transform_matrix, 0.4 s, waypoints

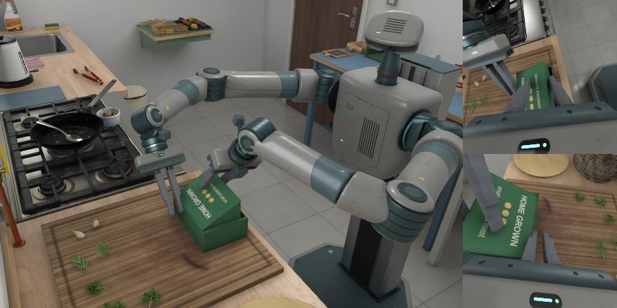R 769 -31 986, -1 62 -78, 100 -3 -3, 16. L 655 -27 1038, 14 -58 -80, -98 2 -19, 51. Base. Camera 1078 783 1686, -44 -74 -52, -86 50 1
right matrix: 0.044 0.999 -0.010 0.769 0.784 -0.028 0.620 -0.031 0.619 -0.035 -0.785 0.986; gripper: 0.016
left matrix: -0.126 -0.981 0.145 0.655 -0.817 0.020 -0.577 -0.027 0.563 -0.191 -0.804 1.038; gripper: 0.051
base: 0.000 0.000 0.000

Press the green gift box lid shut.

right matrix: 0.044 0.999 -0.011 0.769 0.784 -0.028 0.620 -0.031 0.619 -0.036 -0.785 0.985
left matrix: -0.072 -0.995 0.067 0.645 -0.818 0.021 -0.575 -0.026 0.570 -0.096 -0.816 1.023; gripper: 0.066
